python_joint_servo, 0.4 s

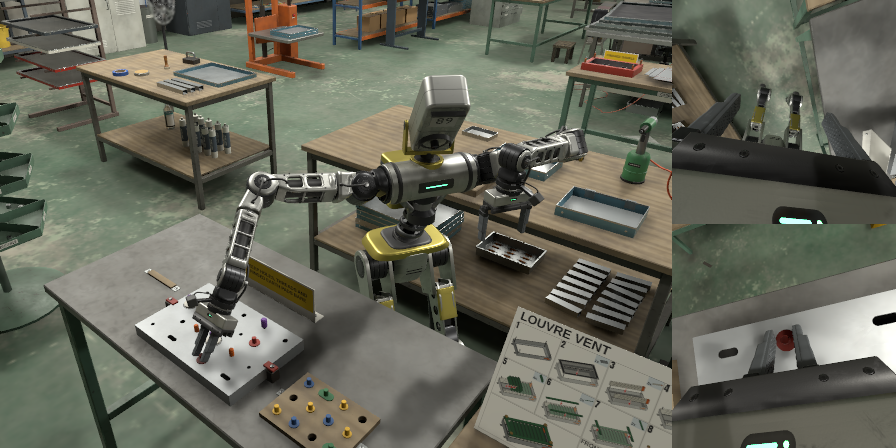R joints 36 101 -68 76 -104 37 55, 314 -758 57, 28 -50 -82, -87 -49 0, 24. L joints 124 18 -95 88 122 -97 71, 402 34 312, 0 0 -100, 0 -100 0, 110. Torso joints 404. Base. Camera 1430 -791 1051, -82 29 -50, 34 94 0
right.servo_j([0.634, 1.763, -1.179, 1.326, -1.812, 0.645, 0.954])
right.gripper.move(0.024)
left.servo_j([2.158, 0.321, -1.654, 1.543, 2.125, -1.691, 1.233])
left.gripper.move(0.110)
torso.move(0.404)
base.move(0.000, 0.000, 0.000)

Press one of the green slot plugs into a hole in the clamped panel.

right.servo_j([0.650, 1.791, -1.124, 1.362, -1.814, 0.710, 0.938])
right.gripper.move(0.034)
left.servo_j([2.157, 0.321, -1.654, 1.544, 2.124, -1.689, 1.233])
